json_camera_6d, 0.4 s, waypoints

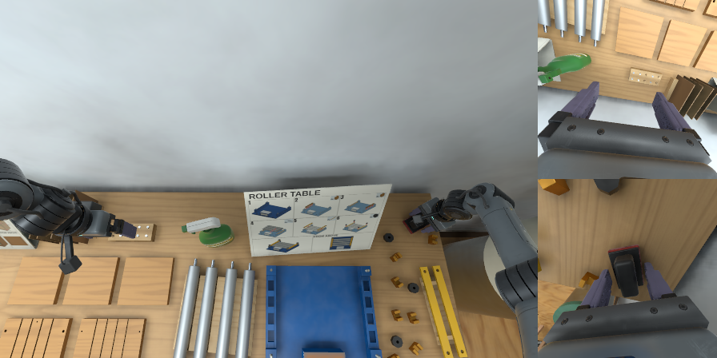R 539 150 937, -1 37 93, -44 -84 33, 58. L -390 131 648, 0 37 93, -100 0 0, 94. Base. Head 0 69. Camera 964, 0 -36 -93
{"right": {"position": [0.539, 0.150, 0.937], "rotation": [-0.898, 0.407, -0.167, -0.440, -0.835, 0.329], "gripper": 0.058}, "left": {"position": [-0.390, 0.131, 0.648], "rotation": [0.002, 0.930, -0.367, -1.000, 0.001, -0.003], "gripper": 0.094}, "base": [0.000, 0.000, 0.000], "head": [0.001, 1.198]}

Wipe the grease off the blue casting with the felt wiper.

{"right": {"position": [0.540, 0.151, 0.938], "rotation": [-0.897, 0.410, -0.167, -0.443, -0.834, 0.328], "gripper": 0.014}, "left": {"position": [-0.390, 0.131, 0.648], "rotation": [0.003, 0.930, -0.367, -1.000, 0.002, -0.003], "gripper": 0.094}, "base": [0.000, 0.000, 0.000], "head": [0.001, 1.198]}
